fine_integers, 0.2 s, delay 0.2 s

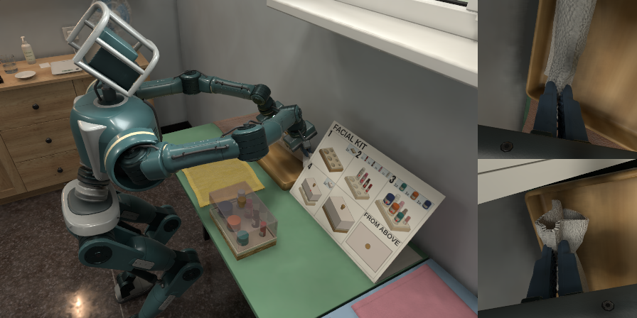R 653 -204 101, 47 1 -88, -88 -1 -47, 4. L 646 -21 98, 48 1 -88, -88 0 -48, 4. Base. Camera -47 -1016 823, 37 72 -59, 89 -45 1
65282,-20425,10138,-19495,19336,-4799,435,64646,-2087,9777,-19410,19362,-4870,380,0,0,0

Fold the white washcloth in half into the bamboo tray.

63470,-20371,8442,-19580,19425,-4668,0,62871,-2109,8107,-19553,19471,-4786,0,-4,-12,0
